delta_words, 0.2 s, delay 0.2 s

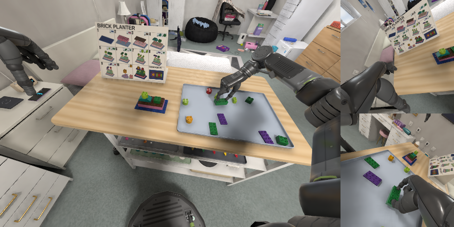R 298 396 440, 0 99 -10, -99 -1 -12, 15, tips 15 34 124, 15 83 126, 6 44 63, -10 41 56, -22 42 51. L -336 184 270, 0 100 0, 20 0 -98, 96, tips 15 12 123, 21 -106 124, 4 -106 125, -13 -107 122, -28 -104 102. Base. Head -11 40. Camera 447, 3 77 64, 100 -4 0

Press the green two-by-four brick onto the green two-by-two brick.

R left 72 up 26 near 4 cw 4 close 14t501512496i501486499m500500500r500502499l500500500 L right 0 tipaway 0 B500500500 E501500
